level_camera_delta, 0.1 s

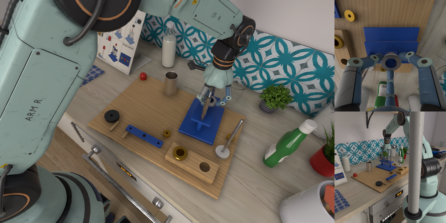R 177 446 436, 0 100 -1, 82 0 57, 43, tips 0 -27 146, 27 15 146, -26 15 146. Base. Camera 590, 4 77 64, 100 -5 0

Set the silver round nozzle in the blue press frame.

R500501501500500499485t500515494i480488491m519488491 B500500500
